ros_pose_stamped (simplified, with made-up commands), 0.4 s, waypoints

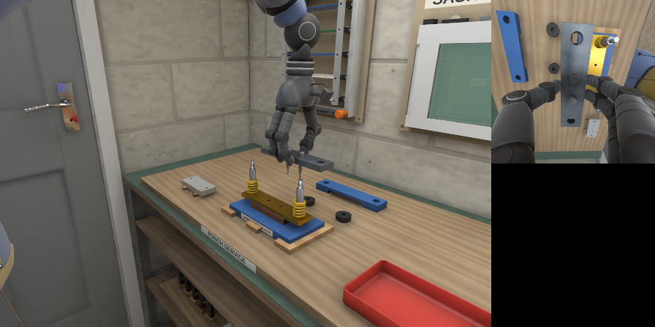R 785 101 935, -4 -2 -100, -94 -34 4, 38, tips 0 -30 176, 15 30 178, -15 30 178. Camera 450 -556 1170, 29 90 -34, 95 -32 -2
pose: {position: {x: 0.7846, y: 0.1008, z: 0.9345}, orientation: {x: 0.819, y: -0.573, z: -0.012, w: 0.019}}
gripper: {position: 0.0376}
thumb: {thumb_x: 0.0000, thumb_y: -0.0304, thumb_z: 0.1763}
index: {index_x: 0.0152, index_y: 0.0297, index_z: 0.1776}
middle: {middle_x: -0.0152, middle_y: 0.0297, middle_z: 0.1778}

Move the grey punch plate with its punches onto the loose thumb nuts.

pose: {position: {x: 0.7943, y: 0.1019, z: 0.8921}, orientation: {x: 0.819, y: -0.573, z: -0.012, w: 0.016}}
gripper: {position: 0.0230}
thumb: {thumb_x: 0.0000, thumb_y: -0.0019, thumb_z: 0.1650}
index: {index_x: 0.0152, index_y: 0.0087, index_z: 0.1706}
middle: {middle_x: -0.0152, middle_y: 0.0088, middle_z: 0.1711}
